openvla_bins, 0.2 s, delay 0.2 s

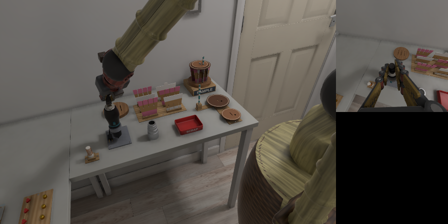R -226 -60 804, -36 22 91, 82 -39 42, 18. Base. Camera 667, -6 -79 -61

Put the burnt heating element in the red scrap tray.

139 120 125 122 134 127 1 128 128 128
